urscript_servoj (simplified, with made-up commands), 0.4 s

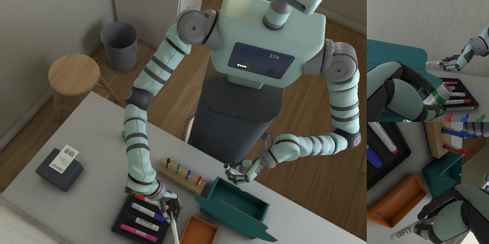R joints 44 33 -24 74 104 -85 -124, 592 -144 168, 74 42 -53, -67 57 -48, 6, tips 13 28 104, 18 46 105, 3 48 105. L joints 23 37 -42 127 39 -53 103, 399 4 218, 0 -85 -53, -100 0 0, 16, tips 12 -24 105, 18 -52 106, 3 -53 105. Torso joints 302. Base. Camera 765 -156 1181, -46 -3 -89, -24 97 9
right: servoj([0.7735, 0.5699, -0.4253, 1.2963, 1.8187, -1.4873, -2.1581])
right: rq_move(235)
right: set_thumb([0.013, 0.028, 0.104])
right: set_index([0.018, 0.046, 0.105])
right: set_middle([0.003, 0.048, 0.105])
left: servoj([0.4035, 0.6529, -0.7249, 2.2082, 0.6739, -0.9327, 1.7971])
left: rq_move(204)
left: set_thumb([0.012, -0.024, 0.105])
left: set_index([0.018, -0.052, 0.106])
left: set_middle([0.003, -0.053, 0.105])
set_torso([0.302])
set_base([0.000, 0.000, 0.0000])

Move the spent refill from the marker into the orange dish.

right: servoj([0.7821, 0.4316, -0.4443, 1.1683, 1.6881, -1.3389, -2.2220])
right: rq_move(255)
right: set_thumb([0.013, 0.037, 0.102])
right: set_index([0.017, 0.041, 0.104])
right: set_middle([0.004, 0.044, 0.103])
left: servoj([0.4039, 0.6522, -0.7251, 2.2080, 0.6739, -0.9335, 1.7974])
left: rq_move(252)
left: set_thumb([0.015, -0.042, 0.099])
left: set_index([0.017, -0.037, 0.100])
left: set_middle([0.003, -0.050, 0.103])
set_base([0.000, 0.000, 0.0001])
